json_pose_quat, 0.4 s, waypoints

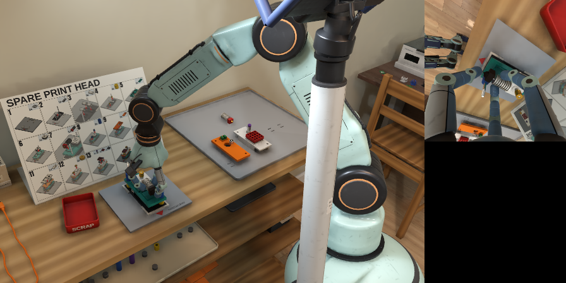R 372 294 88, 1 0 -100, 100 -1 1, 33, tips 0 -35 146, 16 10 148, -18 9 148. Base. Camera -354 725 826, 61 -54 -57, -63 -77 6
{"arm": {"position": [0.372, 0.294, 0.088], "rotation": [0.003, 0.712, 0.702, 0.001], "gripper": 0.033, "thumb": [0.000, -0.035, 0.146], "index": [0.016, 0.010, 0.148], "middle": [-0.018, 0.009, 0.148]}, "base": [0.000, 0.000, 0.000]}

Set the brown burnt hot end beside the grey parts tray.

{"arm": {"position": [0.385, 0.270, 0.145], "gripper": 0.018, "index": [0.008, 0.009, 0.145], "middle": [-0.010, 0.008, 0.145]}}
